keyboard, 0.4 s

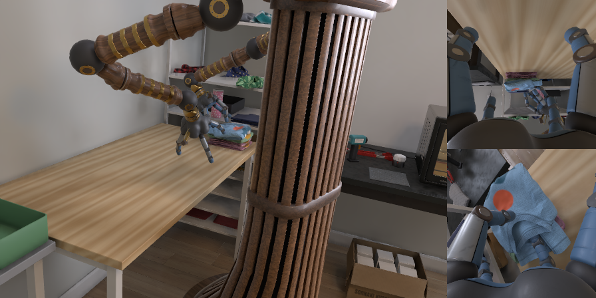R 40 530 2031, 66 71 -26, -66 71 26, 41, tips 0 -30 179, 146 0 157, 0 30 179, -143 0 160. L -50 528 1660, 22 77 60, -86 44 -25, 195, tips 0 110 179, 110 0 179, 0 -110 179, -110 0 179. Base. Camera 1427, 3 32 95, 100 -9 0

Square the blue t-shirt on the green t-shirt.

R> a4 f3 w2 x12 thumb 0 6 0 middle 0 -4 0
